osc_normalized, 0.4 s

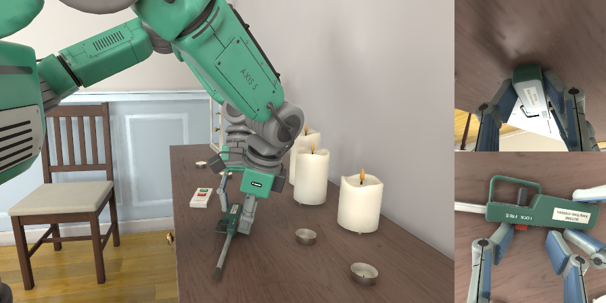R 520 55 20, -16 26 -95, 29 94 20, 38. L 504 117 17, -10 -41 -91, 97 -24 0, 30. Camera 443 -491 298, 7 97 -25, 100 -7 0

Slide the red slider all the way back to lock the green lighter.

[-0.005, -0.051, 0.024, 0.000, 0.000, 0.000, 0.36, 0.001, 0.002, -0.005, -0.008, -0.003, 0.003, -0.04]
